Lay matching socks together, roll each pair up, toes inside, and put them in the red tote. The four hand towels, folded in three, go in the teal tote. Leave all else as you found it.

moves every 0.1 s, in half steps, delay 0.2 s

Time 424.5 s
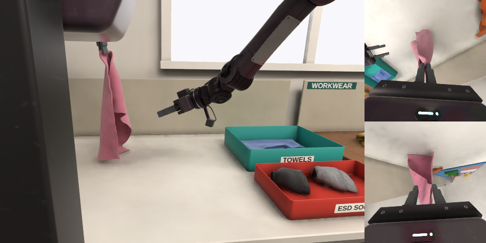C515 R484545449416542534463500407036e572457384 L432496469510599514417501556004e366416413

hold
hold
hold
hold
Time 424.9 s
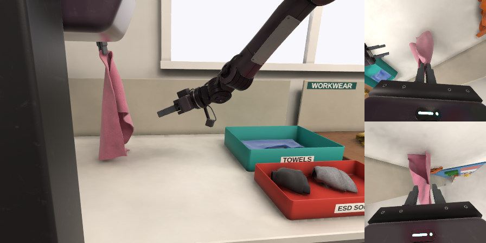C515 R484545449416542534463500407036e572457384 L432496469510599514417501556004e366416413

hold
hold
hold
hold
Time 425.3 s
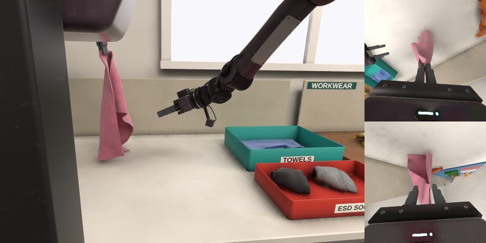C515 R484545449416542534463500407036e572457384 L432496469510599514417501556004e366416413

hold
hold
hold
hold
